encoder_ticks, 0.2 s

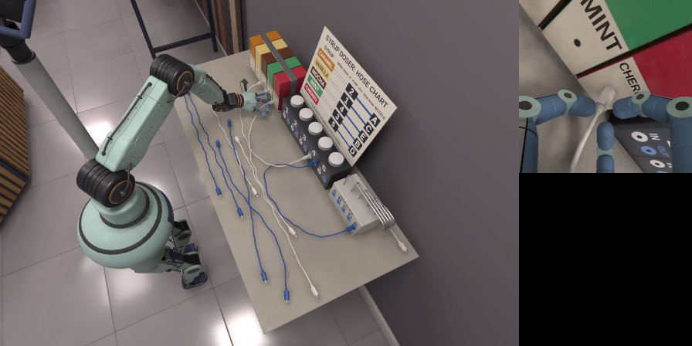R joints -33 58 91 47 -45 36, 670 299 59, 91 -1 -42, 20 -87 45, 20, tips 0 -19 133, 14 8 132, -16 9 132. Torso joints 318. Base. Camera 246 -564 1086, 20 45 -87, 91 -40 -1
1669,2703,3083,2586,1534,2463,20,0,-19,133,14,8,132,-16,9,132,318,0,0,2048

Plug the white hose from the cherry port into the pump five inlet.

1674,2654,3159,2566,1517,2491,32,0,-24,133,20,12,133,-21,12,133,318,0,0,2048
